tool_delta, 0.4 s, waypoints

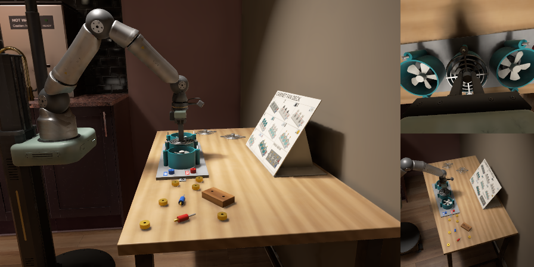R -87 284 1146, 0 100 0, 5 0 -100, 20. Camera 374, 0 23 97, 100 2 0

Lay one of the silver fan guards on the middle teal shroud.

R499499501500500500480
